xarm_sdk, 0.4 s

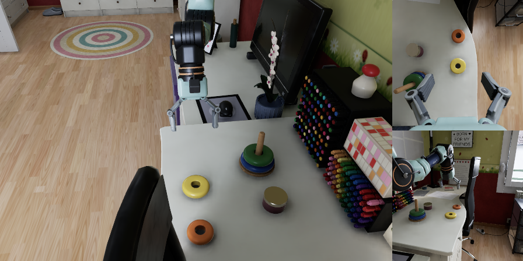R 540 -104 215, 43 0 -90, 0 -100 0, 96. Camera 1149 -179 705, -77 10 -63, 13 99 0
arm.set_servo_cartesian([539.8, -103.6, 214.6, 179.9, -25.6, 0.0])
arm.set_gripper_position(850)

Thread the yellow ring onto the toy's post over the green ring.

arm.set_servo_cartesian([539.9, -103.5, 175.5, 179.9, -25.5, 0.0])
